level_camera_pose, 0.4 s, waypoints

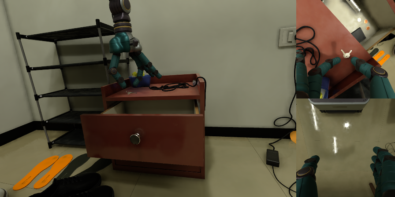R 262 -97 -153, 0 100 0, 25 0 97, 202, tips 0 -119 232, 37 116 235, 0 116 235, -37 116 235. L -102 87 797, 1 100 1, -86 2 -52, 38, tips 0 35 232, 37 -159 212, 0 -32 235, -37 -164 207. Camera 313, -2 22 98, 100 8 0
R566476212500600500525500597202t500500500i500500500m500500500r500500500 L475522449501600501414502448038t500500500i500500500m500500500r500500500

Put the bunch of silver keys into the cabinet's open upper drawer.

L474528449502600501414502449038i500497497
